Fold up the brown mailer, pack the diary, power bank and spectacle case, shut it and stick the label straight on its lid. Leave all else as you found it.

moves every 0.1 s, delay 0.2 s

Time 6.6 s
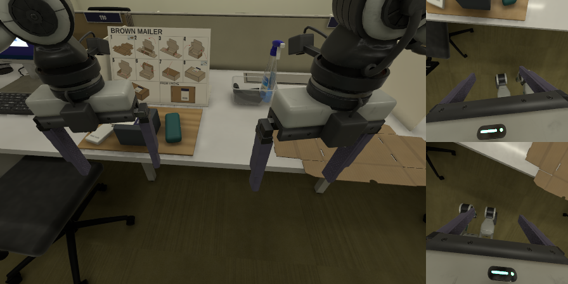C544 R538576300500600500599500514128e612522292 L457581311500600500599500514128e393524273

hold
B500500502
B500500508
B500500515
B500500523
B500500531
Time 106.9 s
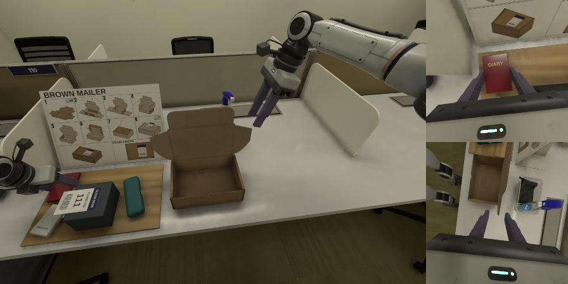C544 R535598372469595496486500599045e588536307 L370648344492591540598500519074e375550251

L500461500
L500463501e496484494
L500477500e498490498
hold
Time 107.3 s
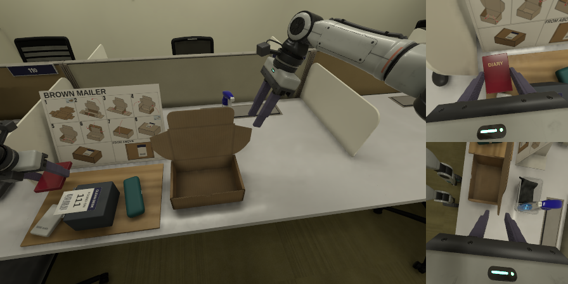C544 R535598372469595496486500599045e588536307 L369632344492591540598500519074e373544246

hold
hold
L527499497500511500500
L554499493500522500500
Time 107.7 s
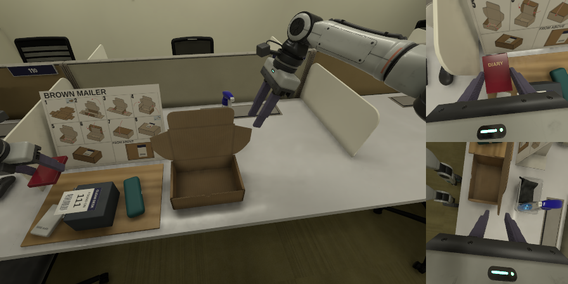C544 R535598372469595496486500599045e588537307 L370628344492591540598500519074e373544246

L563500490500526500500
L563500490500526500500e500499500
L563500491500527499500e502499505
L564500491500527499500e504499510
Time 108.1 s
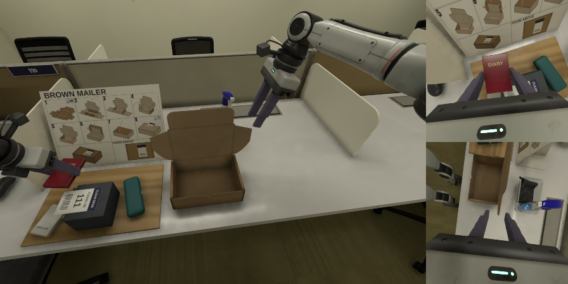C544 R535598372469595496486500599045e588536307 L391628341504591540599501488074e372544245

L564501490499526499500e506500514
L563500491499526500500e509501519
L562500491500526500500e510502520
L563500492500526500500e514503525
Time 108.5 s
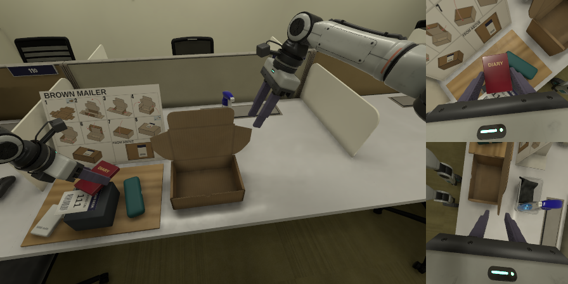C544 R535598372469595496486500599045e588536307 L419628338520592535587500450074e375544251

L563500495500525499500e518503529
L563499499500524499500
L563500504500521500500
L563500509500519500500
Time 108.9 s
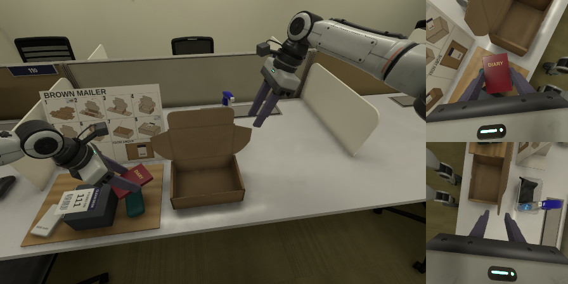C544 R535598372469595496486500599045e588537307 L446629335532592525561500421074e382545263

L562500513500518500500e541506538
L561500515500517500500e546506536
L559499516501516500500e548505532
L555502515501515499500e549508527
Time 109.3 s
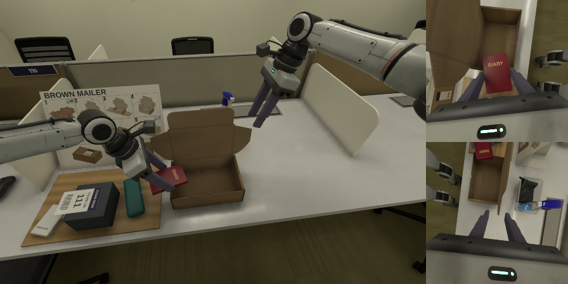C544 R535599372470595496486500599045e588537307 L474629340537592514536499407074e400549280

L542512512501512499500
L527525508501508500500
L512537504501503500500
L503542502
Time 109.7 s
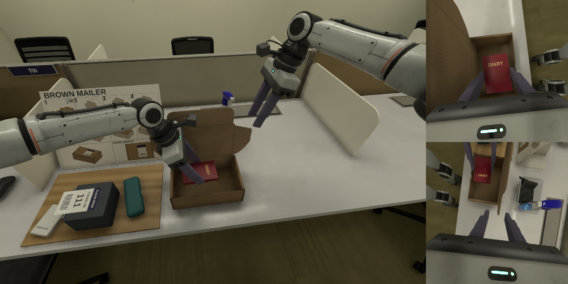C544 R535598372469595496486500599045e588537307 L495632345540592505515499401074e419554289

L499538500
L499529500
L499521500e506509499
L499515500500500500512
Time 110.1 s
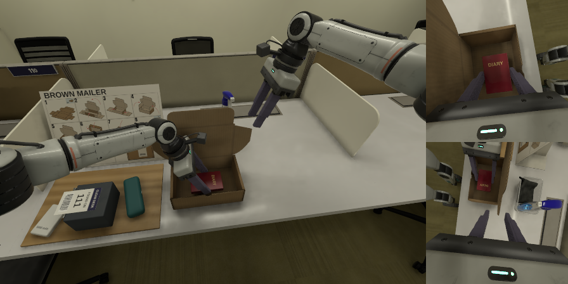C544 R535598372469595496486500599045e588537307 L497649346540591505514500401074e424564288

L500508500
hold
hold
hold
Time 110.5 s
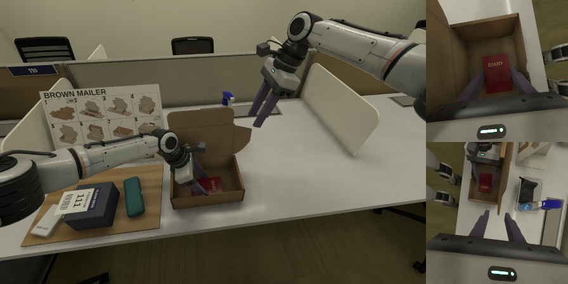C544 R535598372469595496486500599045e588537307 L497654346540591505514500401086e426565288

hold
L499477500
L499454500
L499446500e485468504
L496453498500500501503
